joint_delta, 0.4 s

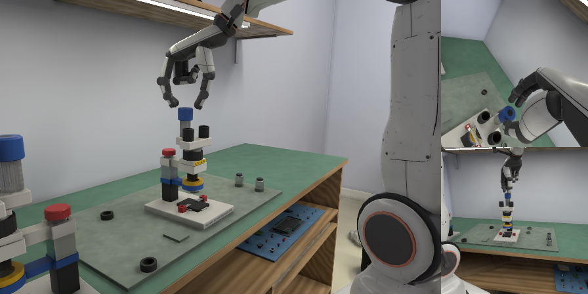R joints 6 -1 90 12 80 -84, 589 76 308, 6 4 -100, 67 74 7, 42, tips 21 35 176, 34 98 178, 9 98 177, -14 57 93, -31 55 85. Torso joints 328. Base. Camera -117 462 359, 80 -56 -21, -57 -82 1

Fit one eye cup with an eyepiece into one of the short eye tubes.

R459453534490524496495t500505500i500498500m500498500r500500500l501500499 B500500500
